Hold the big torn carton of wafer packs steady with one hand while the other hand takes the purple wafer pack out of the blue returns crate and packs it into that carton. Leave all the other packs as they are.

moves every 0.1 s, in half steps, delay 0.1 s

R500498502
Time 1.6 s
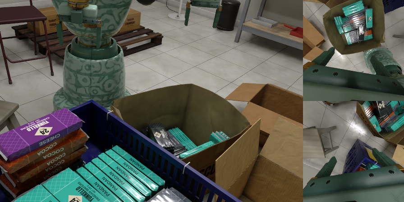C533 R449592469500600500600500506110e381532492 L559587536500600499400500495110e499550500

R500504500 L500504500
R500518500e500502494 L500514502e504520494
R500532500502500500500e498510486 L500528500e508534486
R500544498e498524482 L500542498502500500500e510546482
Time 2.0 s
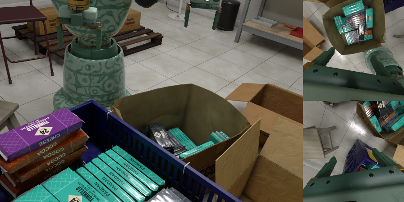C533 R449595469500600500600500506110e381532492 L559589536500600499400500495110e500552500

R500550498e496532482 L500550500e510554482
R500546502e496534482 L500548502e512550482
R500542502e496532482 L500542502e512544482
R500538502e496530482 L498536500e512538482
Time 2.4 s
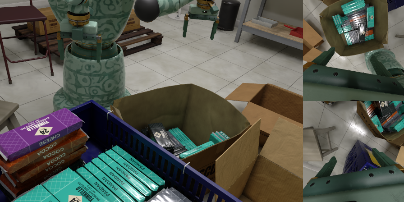C533 R449606468500600501600500506110e380539488 L559600536500600500400500495110e502563496

R500538502e496532482 L498538500e512540482
R500536502e496532482 L500538502e514538482
R500534502e496530482 L500536502e516534482
R500534502e498530482 L500534502e516534480
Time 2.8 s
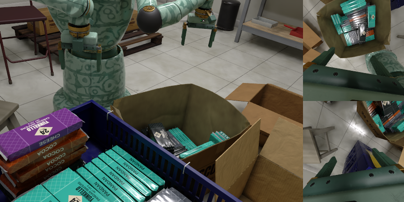C533 R449616468500600501600500506110e379548483 L559610536500600500400500495110e506574491

R500536500e498532482 L500536502e516538480
R500534502e498530482 L500536502e518536480
R500524502e496522482 L500528502e522526480
R500510502498500500500e498510488 L500514502498500500500e518512484
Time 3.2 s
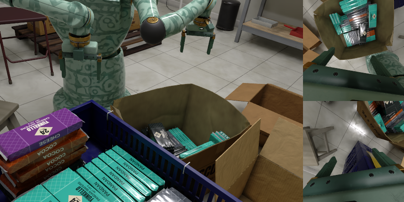C533 R449623469500600501600500506110e379553479 L559617536500600500400500495110e509580488

Re500500496
hold
hold
hold
